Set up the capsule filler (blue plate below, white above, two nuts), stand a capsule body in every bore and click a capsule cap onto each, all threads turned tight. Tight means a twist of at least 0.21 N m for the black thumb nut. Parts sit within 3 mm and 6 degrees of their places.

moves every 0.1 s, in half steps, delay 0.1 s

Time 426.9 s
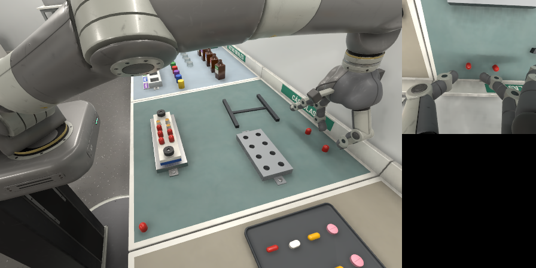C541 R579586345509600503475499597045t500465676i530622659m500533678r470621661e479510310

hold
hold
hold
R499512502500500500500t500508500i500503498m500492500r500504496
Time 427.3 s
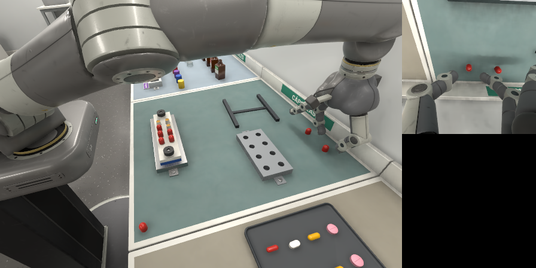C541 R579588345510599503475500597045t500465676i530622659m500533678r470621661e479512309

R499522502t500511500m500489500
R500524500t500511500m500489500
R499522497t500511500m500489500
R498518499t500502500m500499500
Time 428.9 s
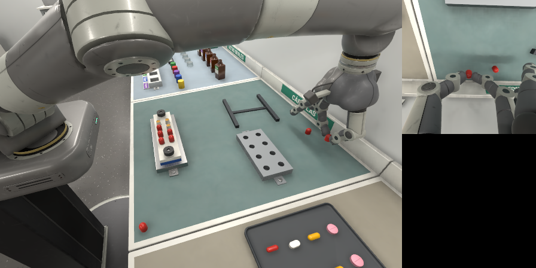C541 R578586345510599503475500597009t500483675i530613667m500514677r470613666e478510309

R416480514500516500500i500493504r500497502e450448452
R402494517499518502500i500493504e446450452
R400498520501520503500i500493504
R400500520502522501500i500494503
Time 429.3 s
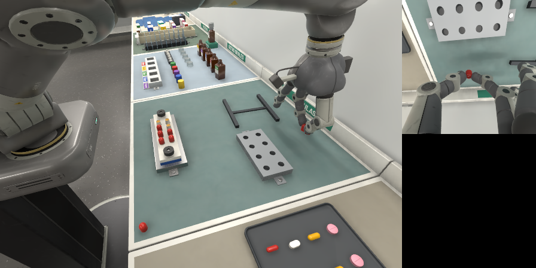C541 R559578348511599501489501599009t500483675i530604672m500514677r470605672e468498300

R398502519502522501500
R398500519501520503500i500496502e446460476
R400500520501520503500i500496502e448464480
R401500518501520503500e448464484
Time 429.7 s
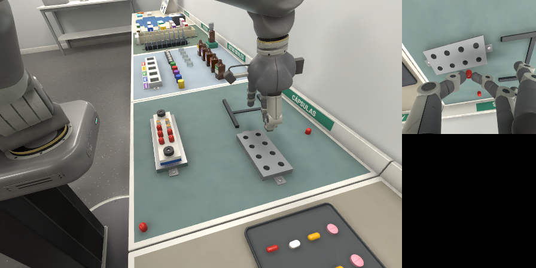C541 R536579353511599499505500600009t500483675i530599675m500514677r470605672e455488294

R398500519501520503500e447464489
R398500519502520501500e448466492
R401500518502520501500i500498500m500488496e447468493
R401498518501520503500e449470497
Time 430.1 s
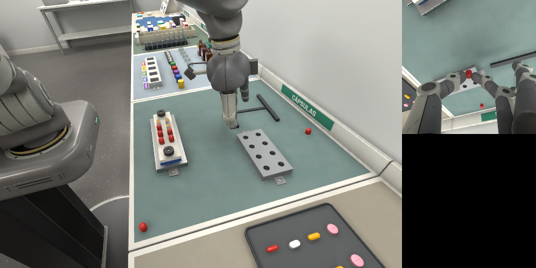C541 R513579357511599498521500598008t500483675i530596676m500514677r470605672e442479291

R401498518501520503500e450472500
R401500518501520503500e450474500
R401500518501520503500e452480499
R402500521501520503500e455482496
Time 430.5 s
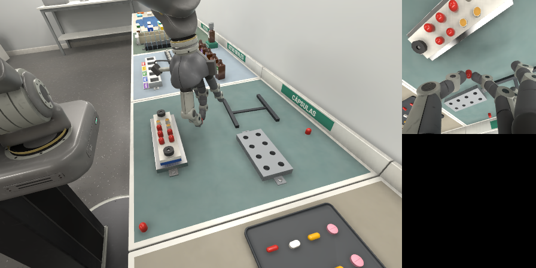C541 R491579361511599496536500593008t500483675i530594676m500514677r470605672e430472291

R403500519502520501500e460488495
R421500514502516501500
R443498510501512503500
R471498507
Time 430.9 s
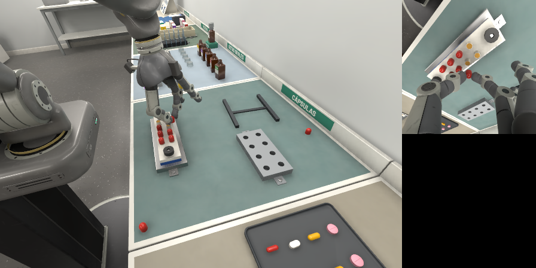C541 R472579364510599495549499587008t500483675i530594676m500514677r470606672e420469290

R492500504501502503500
R500500500
hold
hold
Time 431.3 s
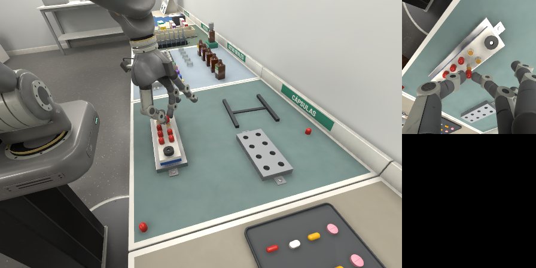C541 R469579365509599495551500586008t500483675i530594676m500514677r470606672e419469290

R502504501
R502510504
R501514503
R500516500
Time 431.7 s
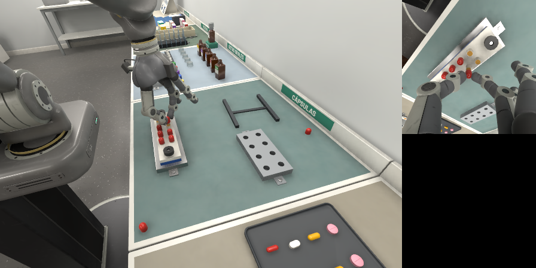C541 R470580365509599495551500586008t500483675i530594676m500514677r470606672e420469291

R500514500
R500512500
R500512500
R500512500
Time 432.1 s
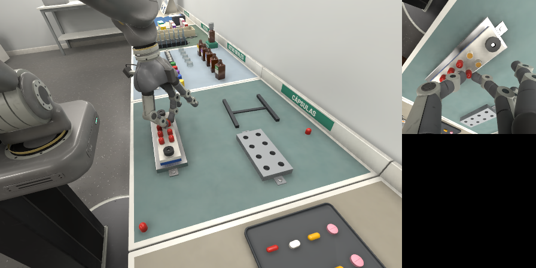C541 R469583365509599495551500586008t500483675i530594676m500514677r470606672e422468292

R500508500
hold
hold
hold
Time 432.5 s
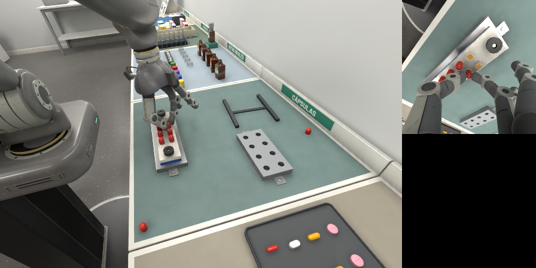C541 R469585365509599495550500586008t500483675i530594676m500514677r470606672e423468292

Rt500507498m500490496r500502499
Rt500503499m500496499r500501500
R500498500t500499500m500501500
R500494500502500501500t500498500m500502500
R503486499506500509500t500497500m500503500
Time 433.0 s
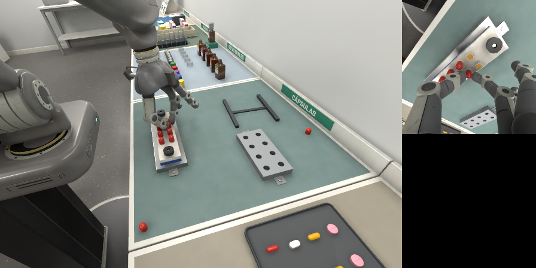C541 R469585365509599495550500586010t500482675i530594676m500515678r470606671e422468292

R504480498509500518500t500496500m500504500
R504486498507500514500t500495500i500513493m500505500r500509494
Ri500517491m500505500r500511492
Ri500521488r500509494
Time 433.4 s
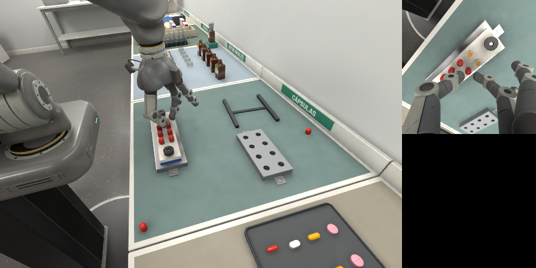C541 R470581365500600500551500586018t500478675i530597675m500520678r470606671e424472287

Ri500514491r500512491
Rt500499500i500512491
Ri500509493
Rt500502500i500507494m500497500r500505495
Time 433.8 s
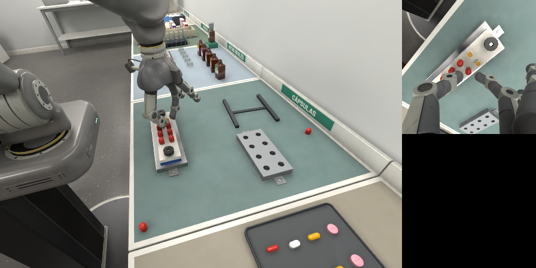C541 R470581365500600500550500586024t500476675i530618662m500523678r470619662e424472287

Rt500504500m500496500
R500502500i500501499m500496500
Rt500504500m500495500
R500502500t500504500m500496500
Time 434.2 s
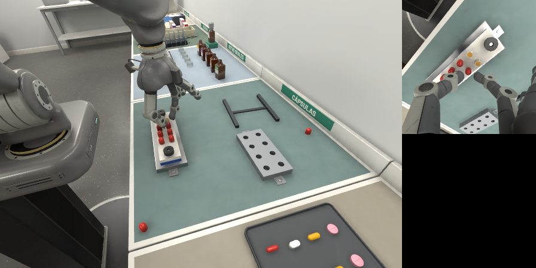C541 R470582365500600500550500586018t500478675i530624657m500520678r470624657e424472287

R498502499m500495500r500501500
R498502499t500504500m500495500
R500502500t500504500m500495500
Rm500495500
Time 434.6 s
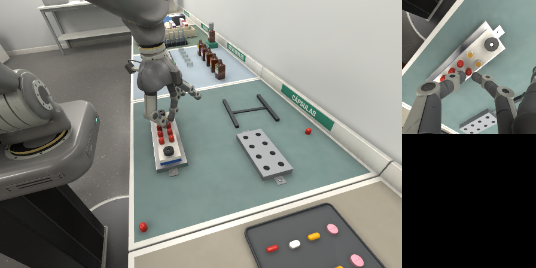C541 R470582365500600500550500586009t500482675i530625657m500514678r470625656e424472287

R500506500t500504500m500495500
R500512500t500504500m500495500
R500514500m500499500
R498516499t500503499i500498502m500493497r500499501
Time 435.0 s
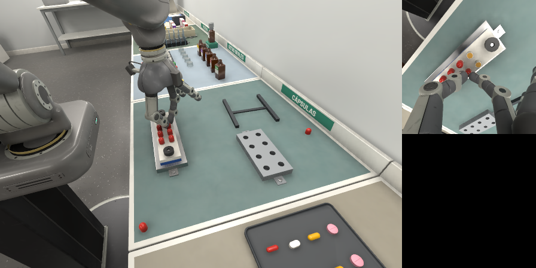C541 R470583365500600500550500586000t500486675i530625657m500509678r470625657e425472288

R498518499i500496504r500497502
Ri500495504r500497503
Ri500497502r500497503
Ri500499501r500496504
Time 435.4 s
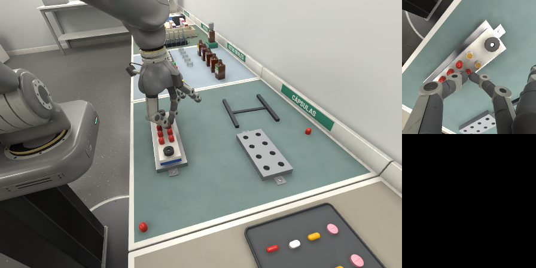C541 R470584365500600500550500586000t500486675i530623659m500509677r470623659e425472288

Rt500502499i500498501m500494498r500497502
R498506499t500501500i500499501m500498500r500500499
R498498499t500499500m500501500r500503497
R498490499t500498500i500501499m500502500r500504497
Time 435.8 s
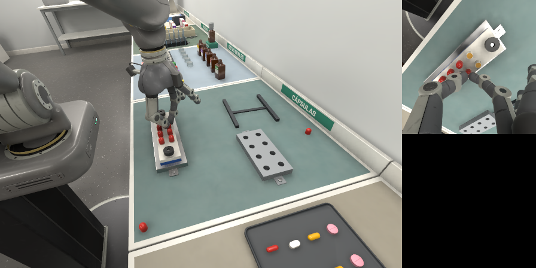C541 R470584365500600500550500586000t500486675i530619662m500509677r470619662e425472288

R500484500t500497500m500503500r500502499
R517482499500496500500t500494500i500501499m500508500r500501500
R542482499498492499500t500485501i500503497m500516501r500501499
R569488501498486499500t500482501i500504497m500520501
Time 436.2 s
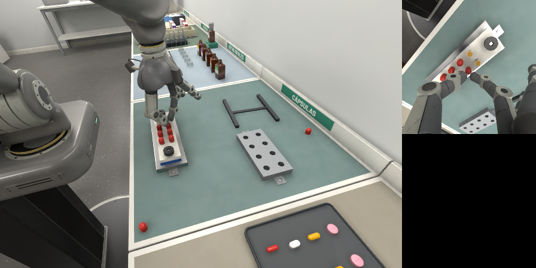C541 R471581365500600500549500587007t500483675i530619661m500513677r470623659e424472288

R589496499499480497500i500504497
R599500499499478497500r500503497
R599500499498480496500i500501499e558522514
R599498499499480494500
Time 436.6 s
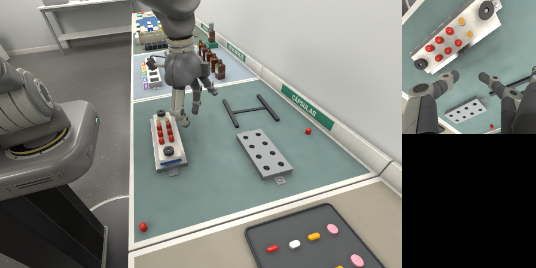C541 R487579365501600499539500592040t500467676i530624658m500531678r470622660e434474292

R599498499501478496500r500504496
R599500499499478494500
R599502499499480494500e554530517
R599500499499480494500r500503497e555534515
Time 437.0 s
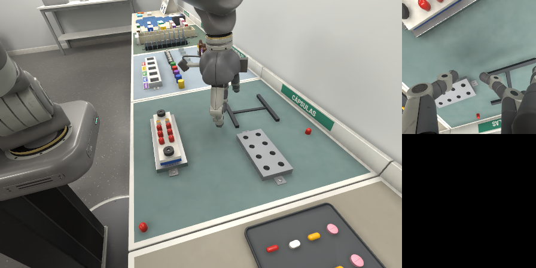C541 R512579364503600499521500598044t500465676i530624657m500533678r470622660e446480295

R600500497501478496500e553534518
R601500500501478496500e551536524
R599500499499478494500e550538526
R599498499499478494500r500503497e549538528
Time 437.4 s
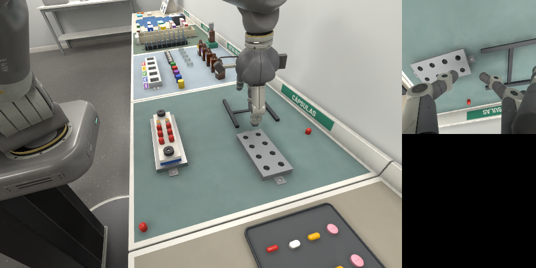C541 R532579364505600500507500600044t500465676i530625657m500533678r470621660e459488300

R599498499501480496500e548540532
R599500499501480496500e548544537
R599502499502480494500r500503497
R595514498500480493500
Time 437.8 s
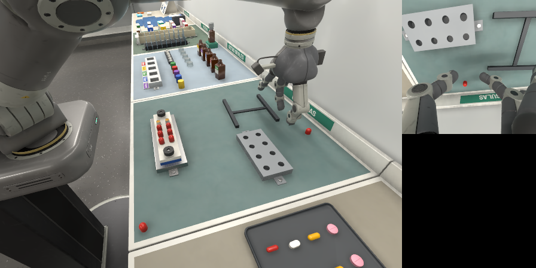C541 R557579363507600501488500599045t500465676i530625657m500533678r470620661e471497308

R583528498499482494500r500503497
R552540501499488497500r500503497
R521544502r500503497
R504528501r500503497
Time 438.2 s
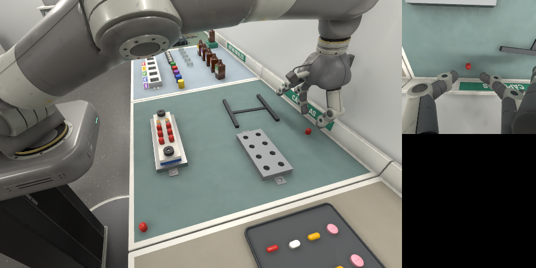C541 R574585363509600502475500597045t500465676i530625657m500533678r470618663e480508317

hold
R500500500501500498500
hold
Rt500504500m500496500r500509492
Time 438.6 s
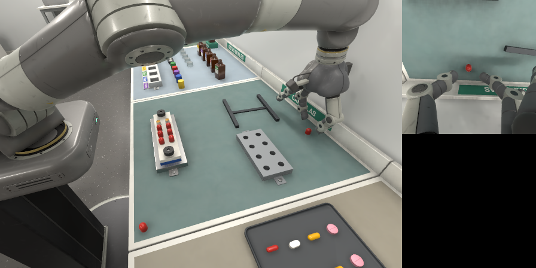C541 R575589363510600502475500597045t500465676i530625657m500533678r470616664e481510317

R497510501t500512500m500488500
R497520501t500512500m500487500
R500524500t500512500m500487500e504516491
R500522500t500502499m500498499
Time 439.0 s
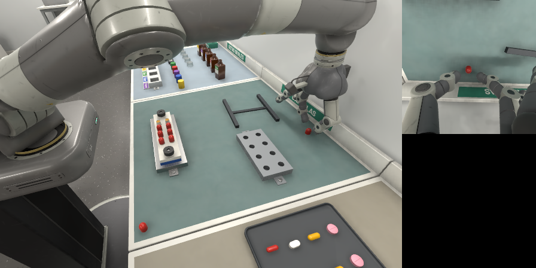C541 R574590363510599503475500597032t500471676i530625657m500526679r470619662e481510316

R500518500t500505499i500498502m500493498r500503497
R500512500t500505500i500501500m500495500r500504496
R500508500t500504500m500496500
Rt500504501m500498501
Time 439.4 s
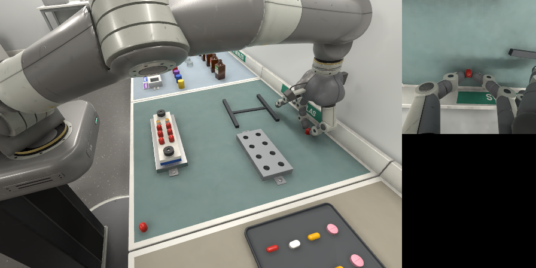C541 R575595363510599503475500597013t500479675i530624657m500516677r470619662e481513315

Rt500501500i500499500m500497499
Rt500504498i500497502m500491496r500502498
Rt500507497i500494505m500486494r500498502
R500498500t500508496i500493506r500495504
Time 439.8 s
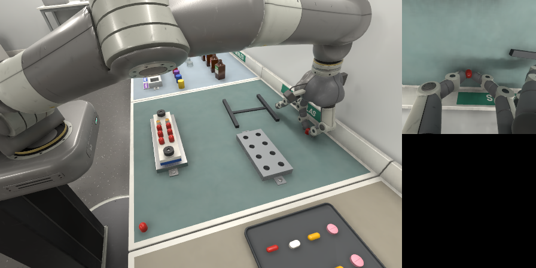C541 R575595363510599503475500597010t500481676i530621661m500515678r470619662e481513315

R500478500t500509497i500494505m500487495r500494505
R497456501i500495504r500493505
R487432501500502500500i500495503
R473420501500506500500i500497502m500487495r500497502
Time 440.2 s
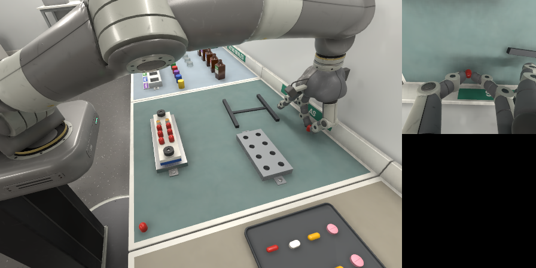C541 R575592363510599503475500597008t500482675i530613667m500513677r470614666e481511316

R440442503500512500500i500498501e462446470
R412476506500518500500i500495503r500501499e452448449
R398496504500520500500e448450448
R395500507502520501500e446452455
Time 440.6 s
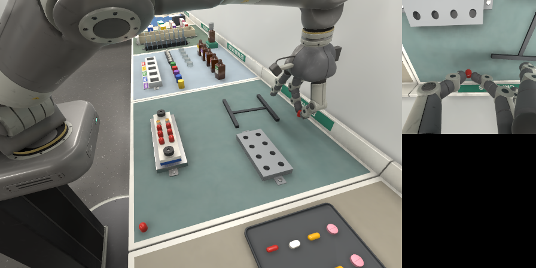C541 R565579364511599502481500598008t500482675i530608670m500514677r470606671e472499309

R395500507501520503500i500497502e447456465
R397500506501520503500e448458470
R396502508501522503500e447458475
R396500505501522503500e447460479
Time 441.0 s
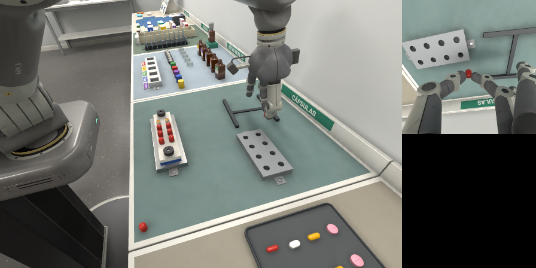C541 R539579365511599500499500600008t500482675i530603673m500514677r470603673e459488301

R396500505501520503500i500501499e445462482
R397500506501520503500e445464485
R396500508501520503500e446466488
R396500508499520502500i500498501e445468489
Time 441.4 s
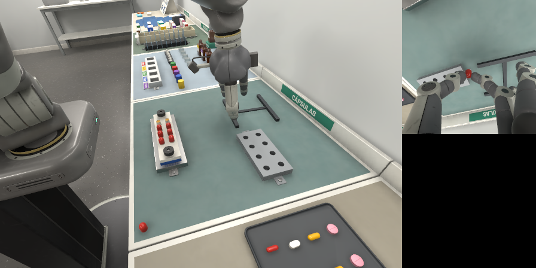C541 R515579367511599499515500599008t500482675i530603673m500514677r470603674e447479297

R397500506499520502500e445470492
R397498506502520501500e446474491
R397498506502520501500i500497501e447478489
R397500506501520503500e451484491
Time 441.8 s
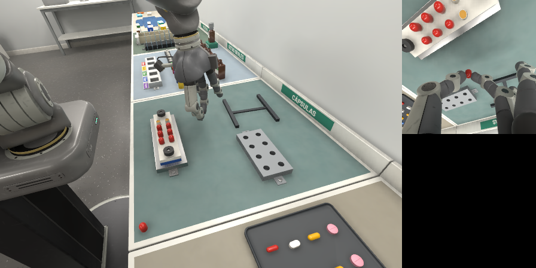C541 R492579368511599497531500595008t500482675i530601674m500514677r470603674e434472295

R398500509501520503500e455490489
R402500507501520503500i500497501e462494484
R417500505501516503500i500496502
R439498505501512503500
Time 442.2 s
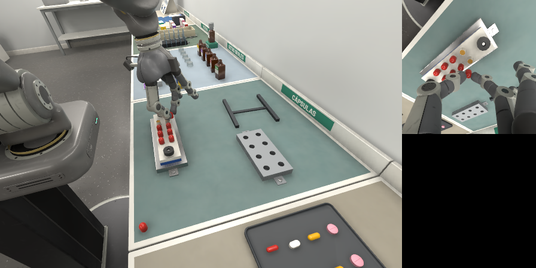C541 R469579370511599495545500589008t500482675i530598675m500514677r470603674e423469292

R469498503
R492498502
hold
hold
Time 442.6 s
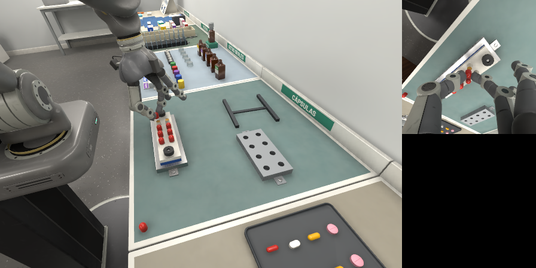C541 R460579370510599495550500586008t500482675i530595676m500514677r470603674e420469291

hold
hold
R502506501500502500500
R503512502
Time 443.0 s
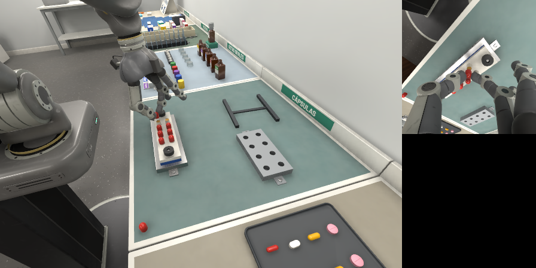C541 R461579370509599495550500586008t500482675i530595677m500514677r470603674e420469291

R503514502
R502516501
R500514500
R500512500
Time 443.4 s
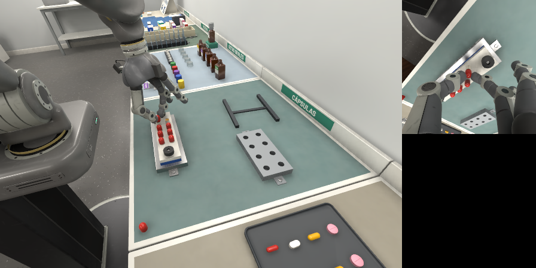C541 R461582371509599494551500586008t500482675i530595677m500514677r470603674e422468293

R498512499
R500512500
hold
R500502500
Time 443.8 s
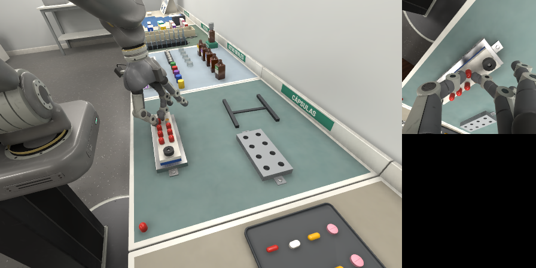C541 R461585370509599494551500586008t500482675i530595677m500514677r470603674e423468294

hold
hold
R500500500500498500500t500506497m500490496r500504498
Rt500502499m500497499r500501499
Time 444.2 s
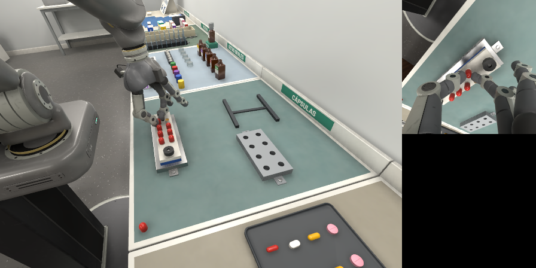C541 R461585370509599495551500586008t500482675i530595677m500514677r470603674e423468294

R500498500t500499500m500501500r500499500
R500494500502502501500t500498500m500502500r500499501
R501486498506502509500t500497500m500503500r500496502
R501480498509500518500t500496500m500504500
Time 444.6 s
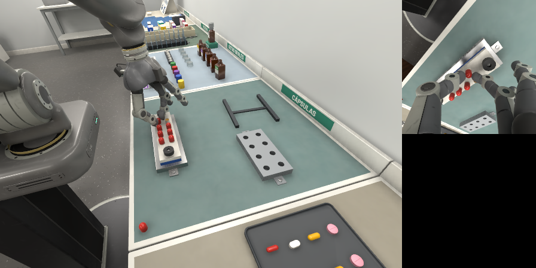C541 R461584371508600496551500586012t500480675i530595677m500516678r470603673e423468293

R501486498507500514500t500494500i500515492m500506500r500511493
Rt500496500i500522487r500516490
Ri500522486m500504500r500518487
R500500500500500500500i500514490r500512491
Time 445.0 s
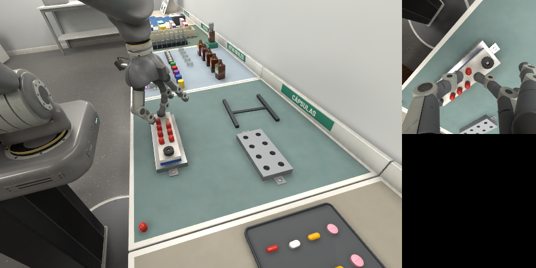C541 R461581370500600500551500586023t500475676i530611668m500521678r470613667e424472288

Rt500504500i500511491m500496500r500511491
R500502500r500509492
Rt500504500
R500502500t500504500m500496500
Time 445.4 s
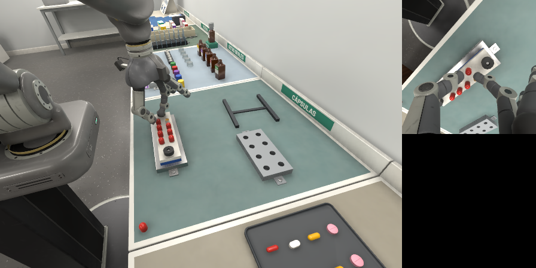C541 R461582370500600500551500586018t500478676i530624658m500519678r470623658e424472288

R500502500t500504500m500496500
R500502500t500504500m500496500
Rt500504500m500496500
Rt500504500m500496500
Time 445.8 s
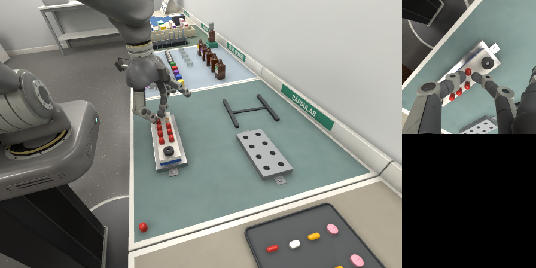C541 R461582370500600500551500586009t500482675i530625657m500515678r470625657e425472288

R500502500t500504500m500496500
R500508500t500504500m500495500
R500512500t500504500m500495500
R500514500t500499500m500499500
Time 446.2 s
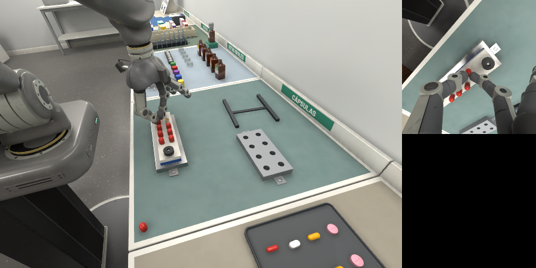C541 R461583370500600500551500586001t500486675i530625657m500510678r470625657e425472289

R498518499t500503499i500498502m500493497r500498502
Ri500496503r500496504
R498514499r500495505
Ri500497502m500494498
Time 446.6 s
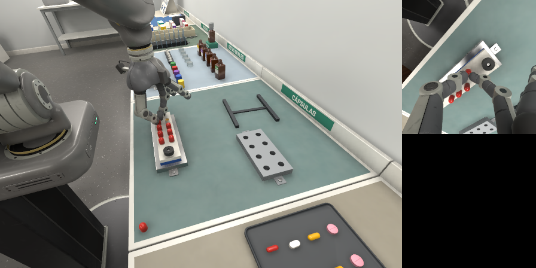C541 R461584370500600500551500586000t500487675i530622660m500510677r470623659e426472289

Ri500497502r500499501
Ri500498502m500495498
R498506499t500501500i500501500m500498500
R498498499t500499500m500501500
R500490500t500498500i500501499m500502500
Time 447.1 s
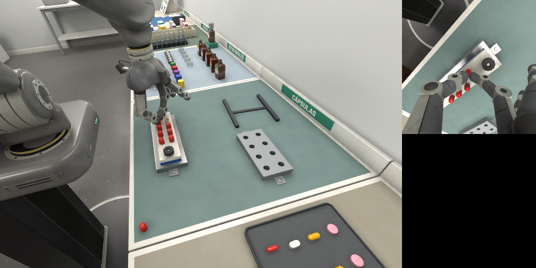C541 R461584370500600500551500586000t500487675i530620661m500510677r470621661e425472289

R500484500t500496500i500501499m500503500
R500478500t500492500m500508500r500501499
R500474500t500484501i500502498m500516501r500502498
R500472500t500482501i500503497m500519501r500503497
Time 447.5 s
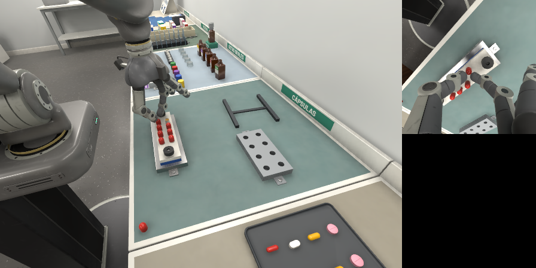C541 R461580370500600500551500586008t500483675i530619662m500514677r470621660e424472288

R500474500r500504496
R500484500i500503497r500505496
hold
hold
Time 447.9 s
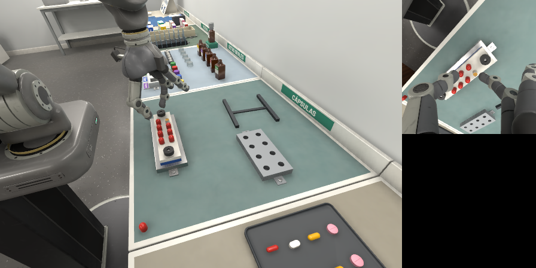C541 R461575370500600500551500586042t500466676i530617664m500532678r470621661e422472286

Ri500505495
Ri500506495 B500500499
B497500491
B492500475
